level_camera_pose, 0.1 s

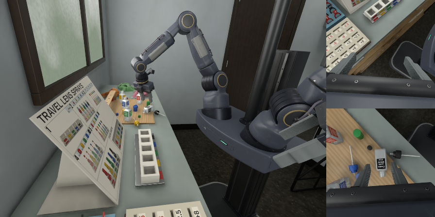R -78 318 926, 18 93 31, 85 0 -52, 46. L 255 174 275, -47 81 37, 62 0 79, 110. Base. Camera 410, 2 37 93, 100 -6 0
R480579482518593531585500448046 L564543319453581537562500579110 B500500500

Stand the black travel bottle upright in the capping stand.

R480585481519594530585499448046
